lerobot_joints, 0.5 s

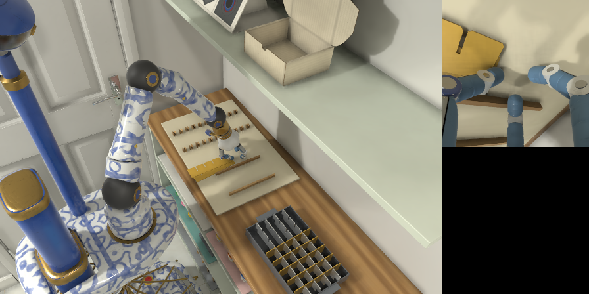R joints -38 35 -32 117 41 17 -15, 549 69 32, 35 -4 -94, 92 -15 35, 31, tips 0 -22 146, 21 12 147, -21 12 147. Torso joints 539. Base. Camera -97 -723 1126, 41 57 -72, 80 -60 -1
{"j1.pos": -37.7, "j2.pos": 35.0, "j3.pos": -32.3, "j4.pos": 116.6, "j5.pos": 40.6, "j6.pos": 16.6, "j7.pos": -15.1, "grip.pos": 22, "thumb_x.pos": 0.0, "thumb_y.pos": -22.3, "thumb_z.pos": 145.9, "index_x.pos": 20.8, "index_y.pos": 12.1, "index_z.pos": 146.7, "middle_x.pos": -20.9, "middle_y.pos": 12.1, "middle_z.pos": 146.8, "t1.pos": 539.4, "forward.pos": 0.0, "left.pos": 0.0, "turn_left.pos": 0.0}

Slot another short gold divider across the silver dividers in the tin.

{"j1.pos": -39.6, "j2.pos": 31.5, "j3.pos": -31.8, "j4.pos": 122.8, "j5.pos": 40.6, "j6.pos": 13.2, "j7.pos": -14.9, "grip.pos": 24, "thumb_x.pos": 0.0, "thumb_y.pos": -28.7, "thumb_z.pos": 147.9, "index_x.pos": 21.0, "index_y.pos": 12.6, "index_z.pos": 146.3, "middle_x.pos": -21.6, "middle_y.pos": 11.9, "middle_z.pos": 146.4, "t1.pos": 539.3, "forward.pos": -0.1, "left.pos": 0.0, "turn_left.pos": 0.0}
